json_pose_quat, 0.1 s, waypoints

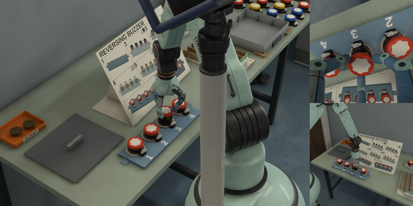R 371 -228 874, 0 -1 -100, 74 67 -1, 49, tips 0 -33 146, 28 16 145, -29 16 146. Base. Camera -401 899 1996, 46 -63 -62, -81 -59 1
{"arm": {"position": [0.371, -0.228, 0.874], "rotation": [0.000, 0.408, 0.913, -0.004], "gripper": 0.049, "thumb": [0.000, -0.033, 0.146], "index": [0.028, 0.016, 0.145], "middle": [-0.029, 0.016, 0.146]}, "base": [0.000, 0.000, 0.000]}

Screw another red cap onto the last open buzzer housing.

{"arm": {"position": [0.370, -0.227, 0.870], "rotation": [-0.001, 0.403, 0.915, -0.001], "gripper": 0.035, "thumb": [0.000, -0.028, 0.145], "index": [0.022, 0.012, 0.144], "middle": [-0.022, 0.012, 0.144]}}
